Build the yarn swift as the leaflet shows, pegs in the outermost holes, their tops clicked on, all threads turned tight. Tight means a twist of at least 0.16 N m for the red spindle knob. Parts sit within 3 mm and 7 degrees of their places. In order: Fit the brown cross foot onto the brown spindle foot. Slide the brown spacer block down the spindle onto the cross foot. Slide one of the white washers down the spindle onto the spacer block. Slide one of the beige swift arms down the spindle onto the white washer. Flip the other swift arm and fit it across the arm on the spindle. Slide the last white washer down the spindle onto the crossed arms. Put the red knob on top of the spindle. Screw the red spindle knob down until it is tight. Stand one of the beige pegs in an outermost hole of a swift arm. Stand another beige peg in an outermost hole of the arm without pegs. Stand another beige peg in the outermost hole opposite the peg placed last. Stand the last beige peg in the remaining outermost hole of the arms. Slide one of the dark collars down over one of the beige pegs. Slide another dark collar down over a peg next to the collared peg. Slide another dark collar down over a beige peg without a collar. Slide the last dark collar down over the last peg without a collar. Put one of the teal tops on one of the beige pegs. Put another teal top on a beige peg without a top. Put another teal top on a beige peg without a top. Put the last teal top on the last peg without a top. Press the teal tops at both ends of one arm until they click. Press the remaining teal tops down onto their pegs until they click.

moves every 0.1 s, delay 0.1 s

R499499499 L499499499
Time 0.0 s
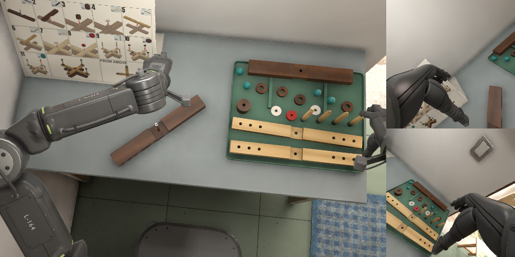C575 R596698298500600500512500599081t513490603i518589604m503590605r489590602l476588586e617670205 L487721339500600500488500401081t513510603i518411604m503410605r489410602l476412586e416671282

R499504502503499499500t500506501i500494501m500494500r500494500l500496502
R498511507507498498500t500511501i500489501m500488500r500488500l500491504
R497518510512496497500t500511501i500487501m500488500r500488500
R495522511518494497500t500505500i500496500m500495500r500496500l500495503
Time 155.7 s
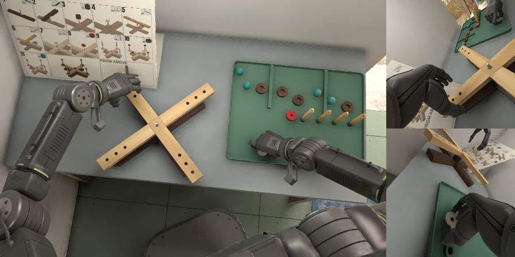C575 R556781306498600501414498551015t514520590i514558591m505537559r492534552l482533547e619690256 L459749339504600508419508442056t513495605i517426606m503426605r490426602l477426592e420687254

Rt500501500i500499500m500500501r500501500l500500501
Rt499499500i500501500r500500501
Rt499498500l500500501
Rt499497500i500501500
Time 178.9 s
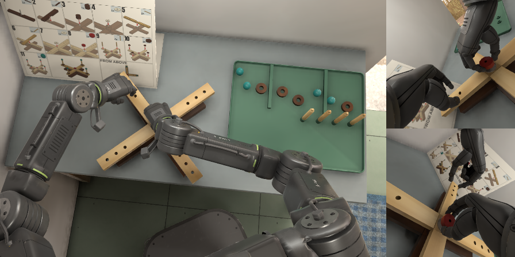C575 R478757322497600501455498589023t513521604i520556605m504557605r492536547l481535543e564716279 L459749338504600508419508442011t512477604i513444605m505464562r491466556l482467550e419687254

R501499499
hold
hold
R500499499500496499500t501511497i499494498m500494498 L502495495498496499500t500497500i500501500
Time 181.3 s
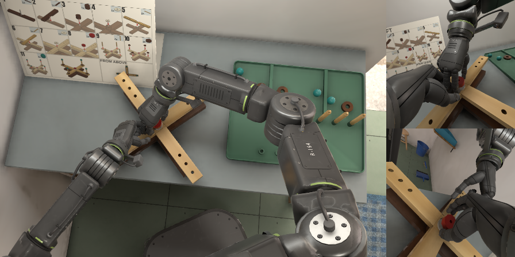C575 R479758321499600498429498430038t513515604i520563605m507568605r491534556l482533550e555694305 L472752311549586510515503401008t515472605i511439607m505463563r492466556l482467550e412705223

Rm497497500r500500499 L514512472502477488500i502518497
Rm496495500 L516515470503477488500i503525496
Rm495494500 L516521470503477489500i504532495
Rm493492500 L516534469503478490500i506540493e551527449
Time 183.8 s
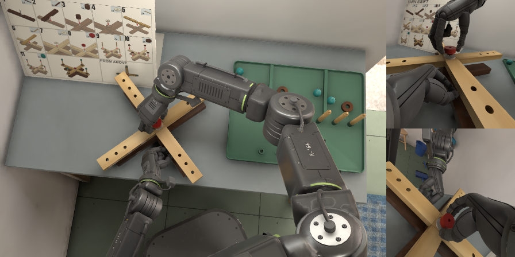C575 R478757322499600498428497431036t513515604i520563605m505564605r491534555l482532550e555694305 L487774304557571541558500418000t515465603i514456604m505463559r492466553l483467547e447725199

Lt498499499i500501500r500500498l500500498
Lt498500500i500499500m500500498l500499499
Rt499505500i500495500m500495500 Lt498501501i500498501m500499500r500499499
R501500500 Lt497502501i499497501m500500501r500500501l500500501
Ri500495500 Lt497501500i499498501m500500502
Rt501500500i499500500m500501500 Lt497502500l500500501
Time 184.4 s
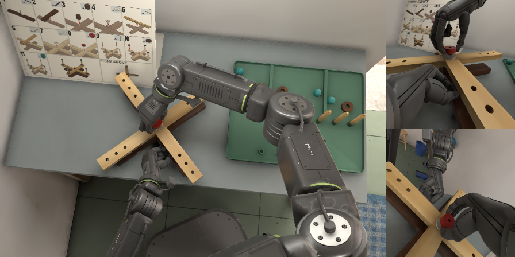C575 R478757322499600498428497431030t512518604i520560605m505560605r491534555l482532550e555694305 L487774303557571541558500418000t515466604i514456604m505463557r492466551l482466546e447725199

R500499499500508500500t501509498i499497499m500497499 Li500497501m500500502r500500501l500500501
R500499499500522500500t502518495i499492498m500492497r500500497l501501498 Lr500500501
R501499499500538500500t502525492i499488497m500488496 Lt497502501r500500501l500500501
R501499499500552500500l501501498 Li499497501m500500501r500500501
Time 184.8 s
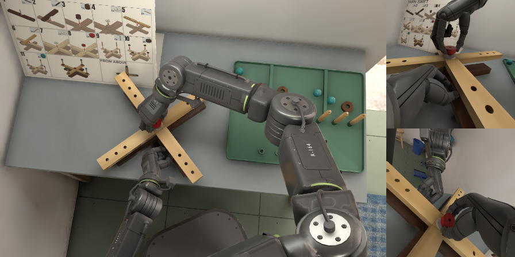C575 R478757322499600498423498436025t512520604i520558605m505558604r491534555l482533549e557694305 L486774303557571541558500418000t516466603i514456604m505463559r492466552l482467547e447725199

R501499499500560501500t504527490i498487496m499489496r500500498l501500498 Lt497501501i499498501
R501499498500564501500t505529488i498485495m499487495r500500498l500500498 Li499498501
R500499498500565502500r500500498l500500498 Lt497502500i499497501
R499499498500566502500t505526490i498486495m500488495r500500498l500500498
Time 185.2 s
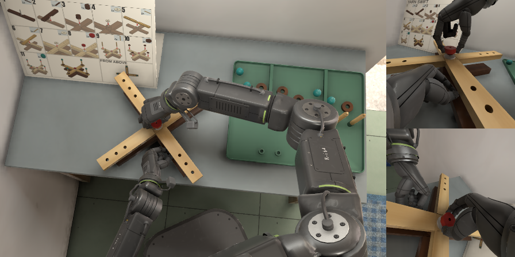C575 R479757322500600499401499489023t512522604i520558605m505557604r491534552l482533546e569696302 L487774303557571541558500418000t515466604i514456604m505463560r492466553l482467548e447725199

R499499499501566502500t505523491i498487496m500489496r500500498
R499499499502567502500t505520493i498489497m500491497r500501498l500501498 Lt497502501l501500501
R499498500502565501500t505519494i499491497m500492497r500501498 Lm500500501r500500501
R499498500502559501500t505517495i499491498m500493498
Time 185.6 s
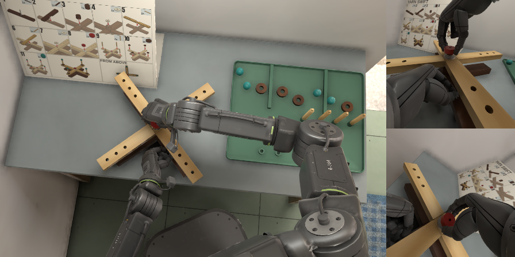C575 R479757322498600499416499554023t511522604i520557605m505557604r492534549l482534544e572706292 L487774303557572541558500418000t515466603i514456604m505463560r492466553l482467548e447725199

R499498500501546500500t504516495i499492498r500501499l500501499
R500499500501529500500t504515496m500494498
Rr500501499
Rt504517495i499491498m499493497r500501499 Lt497503500
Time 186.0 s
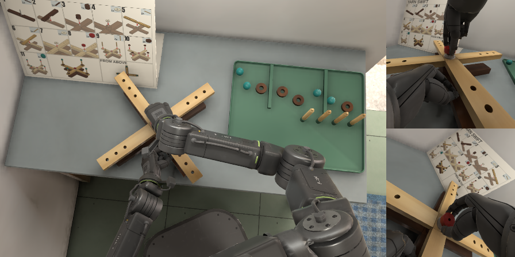C575 R479757322498600501456498590024t512521604i520558605m505558605r492535548l482535543e564715282 L487774303557571541558500418000t515466604i514456604m505463561r492466554l483467549e447725199

Rt504519494i499490497m499492497
R500499500501501500500t504522493i498488497m500491497
Rt504524491i498487496m500490496 Li499496501
Rt503525491 Lt498501501i500498501
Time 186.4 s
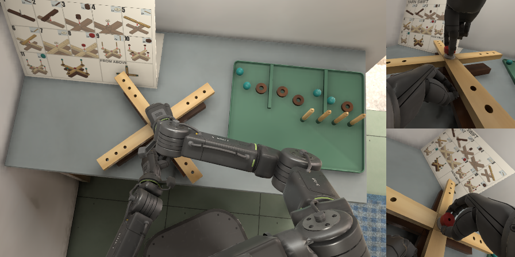C575 R479757322498600502460498592023t513521604i520558605m505557604r492536547l482535543e563715281 L487774303557571541558500418000t515467603i514456604m505463561r492466554l483467549e447725199

Rt504527490i499485496m500488496 Lt498499500i500499500m500500499r500500499l500500499
R500499499500498500500t502514496i499492498m500494498 Lt498497499i500501499m500500497r500500498l500500498
R500499499500493500500t500499500i499500500m501500500 Lt498499499i500501500
R500499499500483500500i499501500m500501500 Lt498500500i500500501r500500498
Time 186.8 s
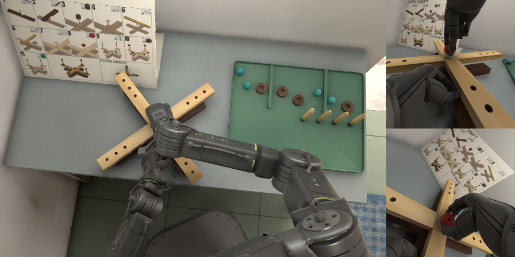C575 R479757322498600502459497591024t513521604i520558605m505557605r492536547l482535542e563715281 L487774303557571541558500418000t515466603i514456604m505463559r492466553l482467547e447725199

R500499499500471500500t500499500i500502500m500502500 Lt498496499i500503499m500500498l500500499
R500499499500458500500t500499500i500502500m500502500 Lm500500498r500500498l500500498
R500500499500448500500t500498500i500503500m500503500 Lt498498500i500501500m500500498r500499498
R501500500500442500500t500497500m500503500 Lt498499500i500499501m500500499
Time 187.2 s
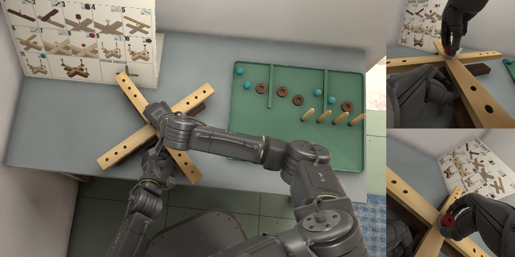C575 R478757322498600502433497574029t513519604i519560605m505560605r492536547l482535542e567712285 L487774304557571541558500418000t515466603i514456604m506463557r492466551l482467546e447725199

R501499500499440500500 Lt498501500m500500501r500499500l500500501
R502499501499439501500t500498500r500499504l500499503 Lt497501500i499498501m500500502r500500502
R502498503499439501500i501501500m500501500r500499503 Lt497502500i499497501m500500502l500500502
R502498504499439501500t499499500r500498506l501498505 Lm500500502r500501502
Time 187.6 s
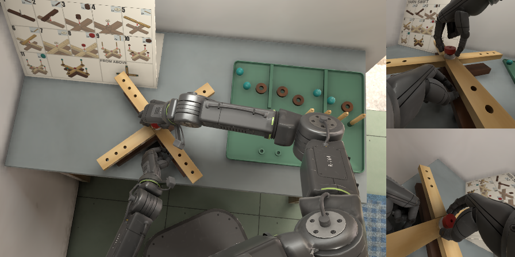C575 R478758321499600500402499519034t513516604i519562605m505563605r492535549l482535544e572701297 L486774303557571541558501418000t515467604i514457604m506463557r492465551l482467546e447725199

R500497503499439501500r500500503l500500503 Li499496501m500500502l500500502
R499496501499441502500r500500503l500500502 Lr500500502
R498497499498444502500r500500502l500500501
R498497499498456502500l500500501 Lm500500501
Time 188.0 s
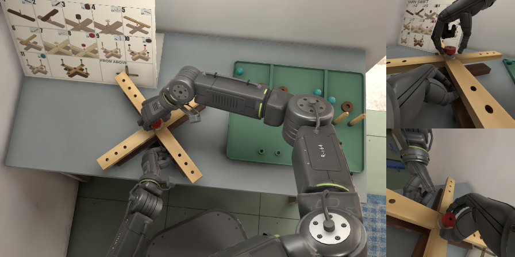C575 R479758323499600499409499458035t512515604i520563605m505563605r492535553l482534548e565694305 L487774304557571541558501418000t515467603i514457604m506463560r492466553l482467548e447725199

R499498498499472501500l500500501 Lt497502501
Rr500500501 Lm500500501
Rl501499502
Ll500500501
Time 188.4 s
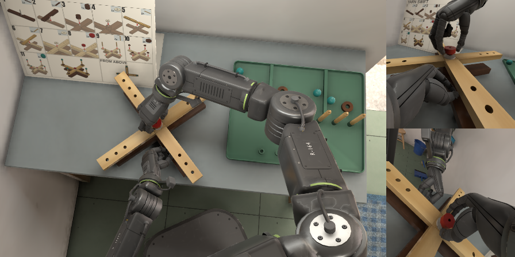C575 R478757322498600498427497432035t512515604i520563605m505563605r492534555l482534549e555693306 L487774303557571541558500418000t515467604i514456604m506463560r492466554l482467548e447725199

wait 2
Rt500505500i500495500m500496500 Lr500501501
R500500500
Ri500495500m500496500
Rt500503500i500496500m500496500
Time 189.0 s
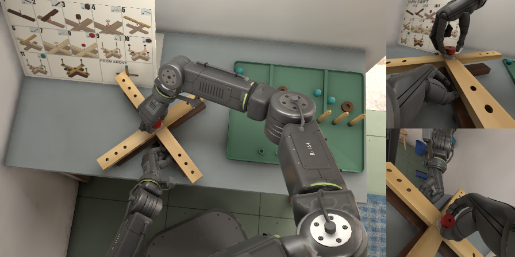C575 R479757322499600498427497432029t513519604i520559605m505560605r492534555l482533550e555693306 L487774303557571541558500418000t515466604i514456604m506463561r492466554l482467549e447725199

R500499500t500504499i499497499m500498499
Rt501514497i499493498m500494498r500500498l500500498
Rt502523493i498489497m500490496
Rt503525491i498487496m500488495r500500497l501500498
Rt503526491i498486496m500487495l501500498
Rt502524492r500500498
R499499500500507500500t502522492i498487496m499488496r500500498l500500498
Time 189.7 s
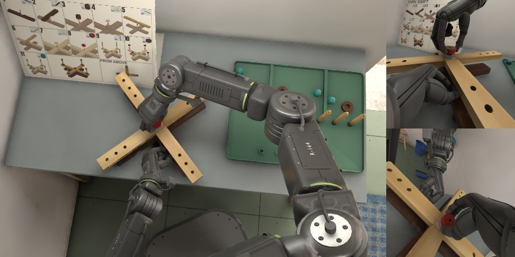C575 R479757322499600498427497431023t513522604i520557605m505558605r492534552l483533547e555693306 L487774303557571541558500418000t515466604i514456604m506463561r492466555l482467549e447725199

R500500500500521500500t502520493i498489497m499490497r500500498l500500498
R500500500500538500500t501518495i499491498m500491498r500500498
R501500500500552500500r500500498l500500498e542503494
R501500500500560501500m500491497r500500498
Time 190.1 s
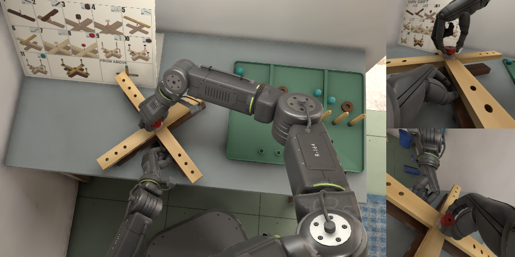C575 R478757322499600498413498450023t513522604i521557605m505558605r492534550l483533545e559693305 L487774303557571541558500418000t515466604i514456604m506463561r492466555l482467549e447725199

R501500499500564501500t500516495m499492497l500501499
R500500498500565502500t500513496i498492498m499493497r499501499l500501499
R499500498500566502500t500512497
R499499499501567502500t501513497i498491498m500492498l500501499
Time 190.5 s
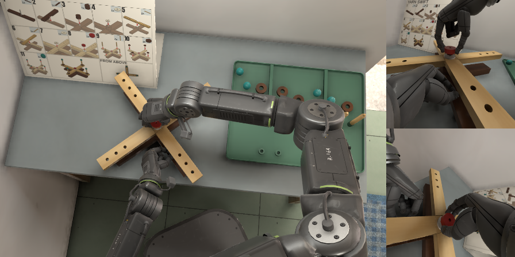C575 R479757322499600499401500514024t513522604i521557605m505559605r492534548l482534544e571695302 L487774303557571541558500418000t515467604i514456604m506463561r492466555l482467549e447725199

R499499500502567502500t502517495i498490497m500490497r500501499
R500499501502565501500t503520494
R501499501502559501500t503519494r500501499
R501499501502547501500
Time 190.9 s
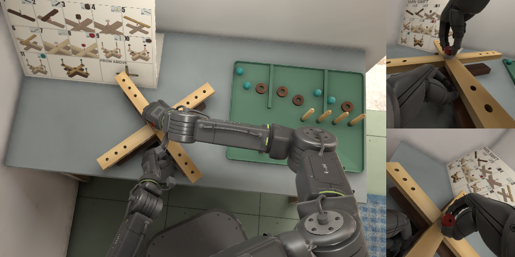C575 R478757322498600500432499573023t512521604i520556605m505558605r492535547l482535543e570707291 L487774303557571541558500418000t515467604i514456604m506463561r492466555l482467549e447725199

R501499500501530500500
hold
hold
R501499500501502500500t502518495i499491498m500491497
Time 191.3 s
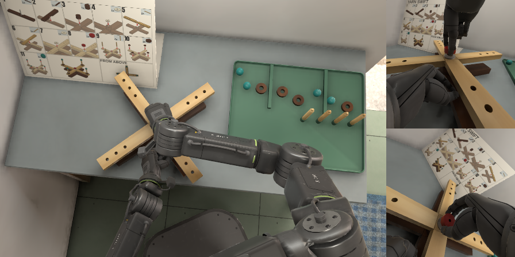C575 R478757322498600501460498591023t512521604i520557605m505558605r491536547l482535543e563713284 L487774303557571541558500418000t515467604i514456604m506463561r492466555l482467549e447725199

hold
hold
Rt502516496i498492498m500492498
R501499500500497500500t501508498i499496499m500496499
R501499500500493500500t500501500i501500500m500500499
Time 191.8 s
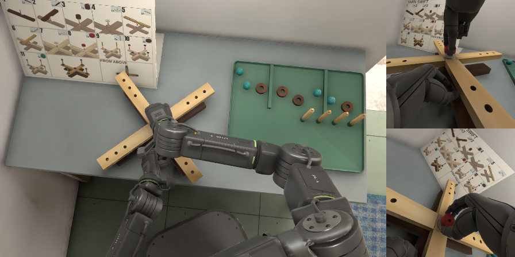C575 R478757322498600502460497592024t513521604i520557605m505558605r491536547l482535543e563714283 L487774303557571541558500418000t515467604i514456604m506463561r492466555l482467549e447725199

R501499500500483500500t500499500i500501500m500501500
R500500500500471500500t500499500i500501500m500502500
R501500500500458500500t499498500i500502500m500502500
R501500500500448500500t499498500i500503500m500503500
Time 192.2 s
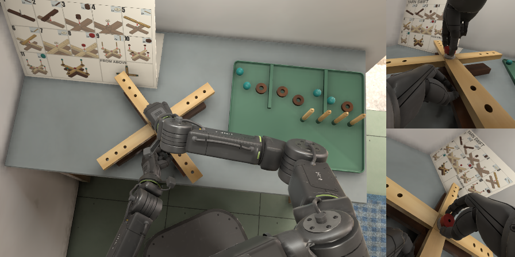C575 R478757322498600502444497583028t513519605i521558606m505560605r491536547l482535543e566712285 L487774303557571541558500418000t515467604i514456604m506463561r492466555l482467549e447725199

R501500500500442500500t499495500i500505500m500504500r500500502l500500502
R501499500499439501500i499504500m500503500r500499503l500499503
R501499500499439501500t500498500r500499506l501498503
R502498502499439501500r500499505l500499504
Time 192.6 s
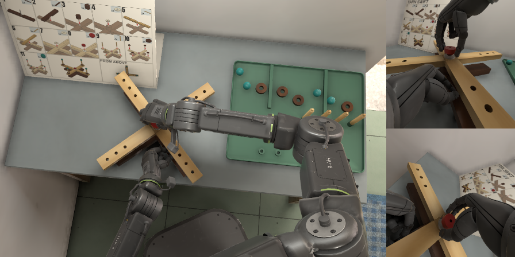C575 R478758322499600500406499535036t512514605i520563606m505564605r492535549l482534545e572702296 L487774303557571541558500418000t515467604i514456604m506463561r492466555l482467549e447725199

R502498503499439501500t500501500r500500503
R500497503499439502500r500500502l500500502
R498497501499441502500l500500501
R498497500499445502500r500500501l501500501
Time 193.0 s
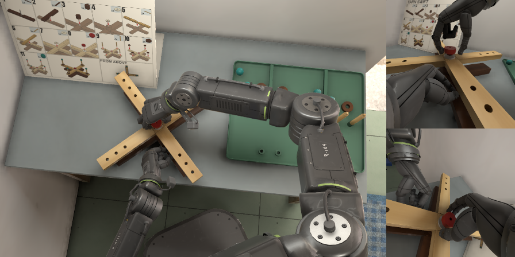C575 R479758323500600499404500472036t513515605i520563606m505564605r492534554l482533549e567693305 L487774303557571541558500418000t515467604i514456604m506463561r492466555l482467549e447725199

R498497499499456502500r500500501
R499497498499471501500l501500501
Rr500499501l500500501
R500499499
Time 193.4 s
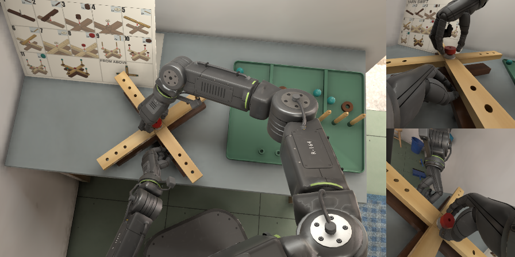C575 R478757323498600498426497433036t513515605i520563606m505564605r492534555l482533550e556692307 L487774303557571541558500418000t515467604i514456604m506463561r492466555l482467549e447725199

hold
hold
hold
R500500499t500505500i500494500m500495500
R500501499
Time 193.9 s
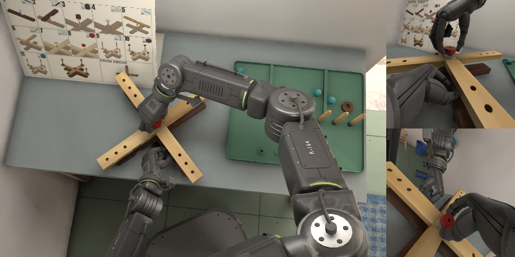C575 R478757323499600498428498431036t513515605i520563606m505564605r492534556l482533550e555691307 L487774303557571541558500418000t515467604i514456604m506463561r492466555l482467549e447725199

Rt500505500i500494500m500495500
R500500499500503500500t500501500i500498500m499500500
R500500499500515500500t501514497i499493498m500495498r500500499l500500499
R500500500500530500500t503527491i498487496m500489496r500500497l500500498e527501498
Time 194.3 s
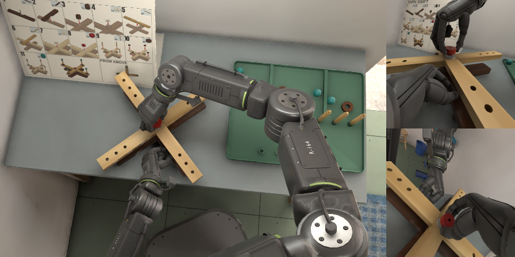C575 R478757323499600498427498431028t513518605i520558606m505559605r492534556l482533550e555691307 L487774303557571541558500418000t515467604i514456604m506463561r492466555l482467549e447725199

R501500500500545500500t504533486i498484494m500486494l501500498
R501500499500556500500t504530488m499488495r500500497l501500498
R501500499500562501500t504529489i498483495m499487496l501500498
R500500498500565502500t503526491i498484496m499488496r500500498
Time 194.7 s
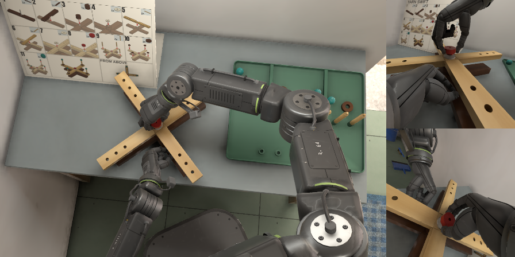C575 R479758323500600499407499464023t512522604i520557605m505558604r492533553l482533548e564692306 L487774303557571541558500418000t515466604i514456604m506463561r492466555l482467549e447725199

R499500498500565502500t503522493i498487497m500489497r500500498l500500498
R499499499500566502500t503519494i498489497m500491497r500500498
R499499500501567502500t504515496i498491497m500493498r500500498l500500498
R499499501502567502500t504512497i498493498m500495499r500501498
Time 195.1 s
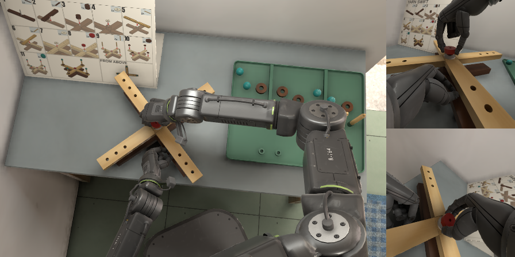C575 R479758322499600499405499531023t511521604i521556606m505558605r492533550l482533546e572697301 L487774303557571541558500418000t515467604i514456604m506463561r492466555l482467549e447725199

R500499501502562501500t504510498i499494499m500496499l500501498
R500499501502554500500t504510498i499495499
R501499500502538500500t504511498i499494499r500501499
Rt503512497i499494498l500501499
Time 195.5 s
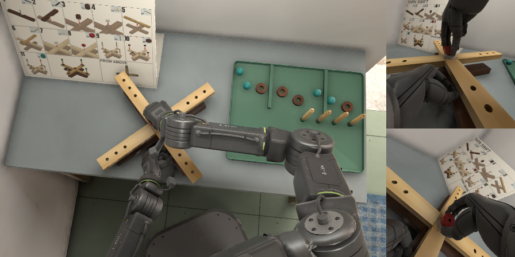C575 R478757322497600500443498582024t512520604i520556606m505558605r492534548l482534543e567709289 L487774303557571541558500418000t515467604i514456604m506463561r492466555l482467549e447725199

Rm500495499
R501500500t502510498m500496499r499501499
hold
Rt502511497m500495498
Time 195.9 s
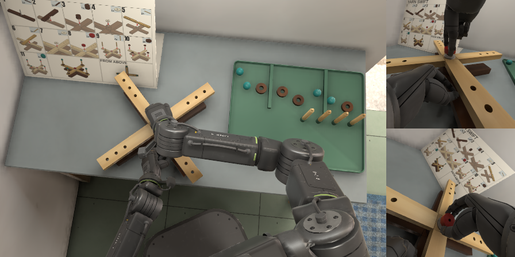C575 R478757322498600502460497591024t513520604i520557605m505558605r492535547l482535543e564712286 L487774303557571541558500418000t515467604i514456604m506463561r492466555l482467549e447725199

Rt501509498i499495499m500496499
R500500500500496500500t500503500i500498500m500499500
R500499500500489500500t500499500i500501500m500501500
R500500500500477500500t500499500i500502500m500502500
R501500500500465500500t500499500i500502500m500503500
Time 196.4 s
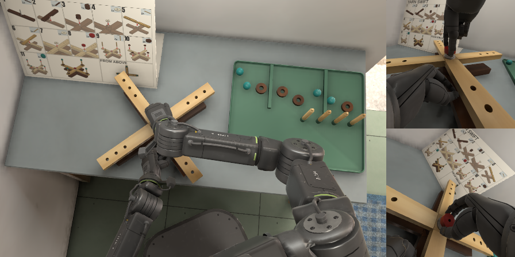C575 R478757322498600502457497590026t513518605i521557606m505558605r491536547l482535543e564712286 L487774303557571541558500418000t515467604i514456604m506463561r492466555l482467549e447725199

R501500500499453500500t500498500i500503500m500503500e525471530
R501500500499445500500t500496500i500506500m500504500r500500501l500500501
R501499500499440500500t499497500i500505500
R502499500499439501500t499499500r500499505l500499503
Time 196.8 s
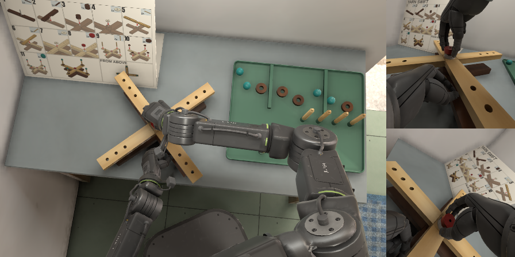C575 R478758322498600501423498564033t513516605i520561606m505562605r491536547l482535543e571705293 L487774303557571541558500418000t515467604i514456604m506463561r492466555l482467549e447725199

R502498501499439501500r500499504l501498505
R502498503499439501500r501498504
R501497504500439501500r500498503l500500503
R499497503499439502500l500500501
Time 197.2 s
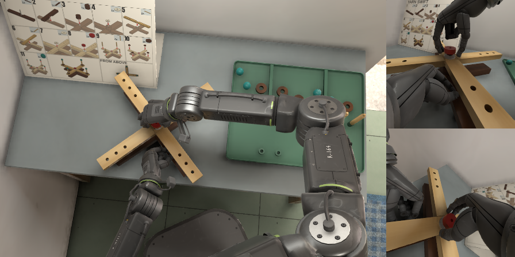C575 R479758322500600499400500504036t512515605i520564606m505563605r492534552l482533547e570692305 L487774303557571541558500418000t515467604i514456604m506463561r492466555l482467549e447725199

R498496500499442503500r500500502l500500501
R497496499498449503500
R498497498498464502500l500500501
Rr500501501
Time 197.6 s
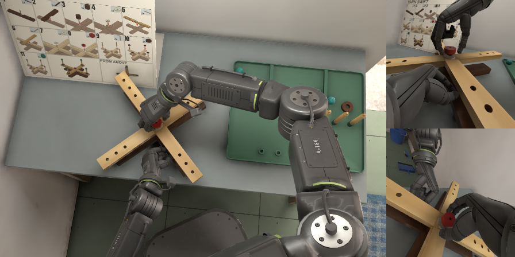C575 R479758323499600499416498445036t512515605i520564606m505563605r492533555l482533549e560690308 L487774303557571541558500418000t515467604i514456604m506463561r492466555l482467549e447725199

hold
R500499499500497500500l501500501
hold
hold
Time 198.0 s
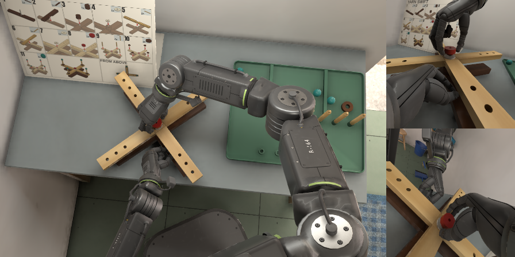C575 R478757323498600497427497432036t512515605i520564606m505563605r492534555l482533550e555690308 L487774303557571541558500418000t515467604i514456604m506463561r492466555l482467549e447725199

hold
Rt500504500i499496500m500497500
Rt500506500i499494500m500495500
Ri500494500
Rt500505500i500495500m500495500
